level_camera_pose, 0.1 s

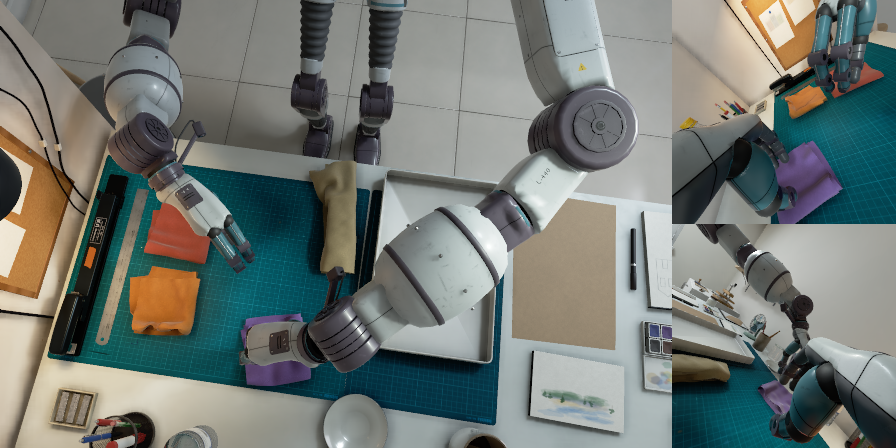R -184 920 232, 32 86 -41, 54 -52 -67, 50, tips 21 23 153, 30 93 155, 6 93 155. L -95 953 51, 2 100 -6, 99 -1 12, 40, tips 21 -28 153, 30 -88 155, 5 -88 155. Base. Camera 1038, 1 96 29, 100 -1 0
R454730308532586459554448433050t500500500i500500500m500500500 L476738263502600494599499512040t500500500i500500500m500500500 B500500500

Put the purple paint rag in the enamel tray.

R454730308532586459554449433050 L480740263497600497599503513042t500501501i500499500m500499500
